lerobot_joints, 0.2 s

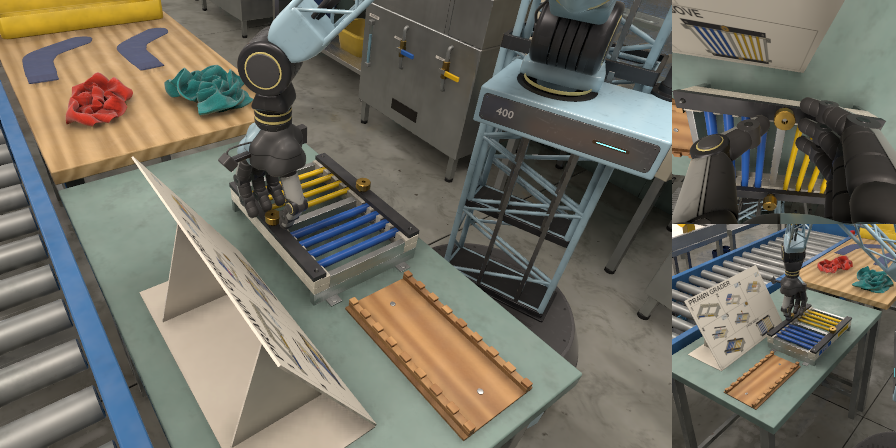R joints -4 45 -43 111 45 43 38, 599 -303 860, 0 0 -100, -23 -97 0, 38, tips 0 -32 176, 30 29 178, 0 29 178, -30 29 178. Torso joints 482. Base. Camera 1130 180 1415, -65 -42 -63, -58 81 5
{"j1.pos": -3.5, "j2.pos": 44.8, "j3.pos": -43.0, "j4.pos": 110.6, "j5.pos": 44.5, "j6.pos": 42.7, "j7.pos": 37.8, "grip.pos": 25, "thumb_x.pos": 0.0, "thumb_y.pos": -31.7, "thumb_z.pos": 175.9, "index_x.pos": 30.3, "index_y.pos": 29.2, "index_z.pos": 178.2, "middle_x.pos": 0.0, "middle_y.pos": 29.5, "middle_z.pos": 178.1, "ring_x.pos": -30.3, "ring_y.pos": 29.1, "ring_z.pos": 177.8, "t1.pos": 482.0, "forward.pos": 0.0, "left.pos": 0.0, "turn_left.pos": 0.0}

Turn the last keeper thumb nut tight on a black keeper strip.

{"j1.pos": 0.8, "j2.pos": 42.6, "j3.pos": -37.3, "j4.pos": 110.5, "j5.pos": 39.0, "j6.pos": 40.4, "j7.pos": 17.7, "grip.pos": 25, "thumb_x.pos": 0.0, "thumb_y.pos": -32.3, "thumb_z.pos": 175.8, "index_x.pos": 30.3, "index_y.pos": 29.1, "index_z.pos": 178.2, "middle_x.pos": 0.0, "middle_y.pos": 29.6, "middle_z.pos": 178.0, "ring_x.pos": -30.3, "ring_y.pos": 28.9, "ring_z.pos": 178.0, "t1.pos": 482.0, "forward.pos": 0.0, "left.pos": 0.0, "turn_left.pos": 0.0}
